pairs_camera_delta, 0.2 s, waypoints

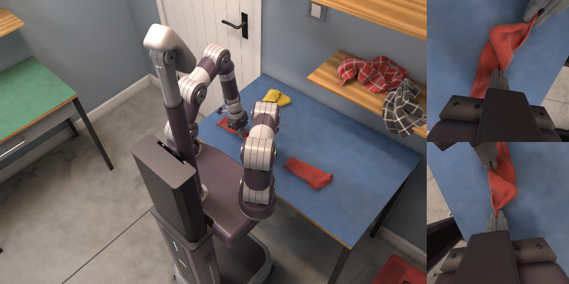R 200 27 1623, -11 39 91, 82 -49 30, 4. L 136 -33 1708, 24 72 65, -64 62 -45, 3. Base. Camera 2066, -9 -64 -76

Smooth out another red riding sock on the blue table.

R: position x=-2 y=-4 z=+0 rotation rx=+0.0 ry=-1.6 rz=-1.2 grip=-4 | L: position x=-1 y=+0 z=-3 rotation rx=-1.4 ry=+1.8 rz=-0.1 grip=+1
